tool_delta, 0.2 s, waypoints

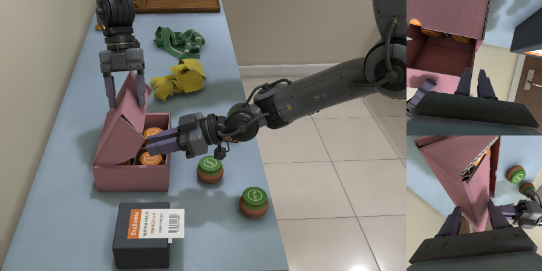R -176 555 805, 9 89 -45, 100 -8 3, 60. L -106 601 700, -94 33 0, 0 0 -100, 20. Base. Camera 754, 1 63 77, 100 -1 0

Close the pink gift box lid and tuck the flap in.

R512521522524501488499 L480551467516521505500 B500500500
